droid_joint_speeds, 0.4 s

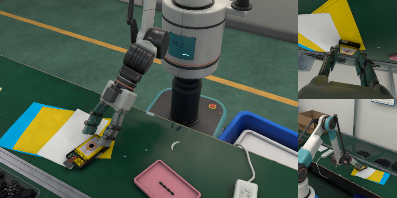R joints -4 55 160 -19 47 27, 779 -6 46, 69 -19 -70, 27 96 0, 57. Torso joints 87. Camera 1247 404 711, -67 -34 -66, -45 89 -1

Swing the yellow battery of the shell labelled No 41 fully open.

[0.00, -0.03, -0.01, -0.02, -0.01, 0.01, 0.53, 0.000]
